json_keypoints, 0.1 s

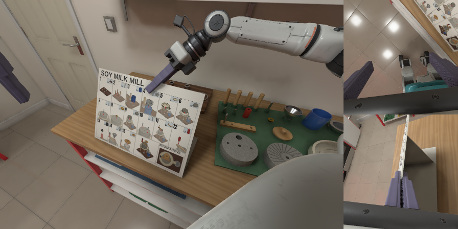R 521 -179 243, 30 67 -68, 50 -71 -49, 3. L 416 144 373, 0 0 -100, 0 -100 0, 128. Base. Head -30 43. Camera 142 -42 494, 63 -37 -68, -50 -87 0
{"right": {"points": [485.4, -260.1, 324.0, 515.7, -171.1, 248.5, 527.0, -187.4, 237.3]}, "left": {"points": [416.1, 143.9, 493.1, 416.2, 70.1, 373.1, 416.2, 218.1, 373.2]}, "base": [0.0, 0.0, 0.000], "head": [-0.525, 0.752]}

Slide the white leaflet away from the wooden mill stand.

{"right": {"points": [484.5, -259.2, 325.1, 516.0, -171.5, 248.8, 526.1, -186.1, 238.9]}, "left": {"points": [415.7, 144.2, 493.3, 415.9, 70.3, 373.2, 415.9, 218.3, 373.4]}}
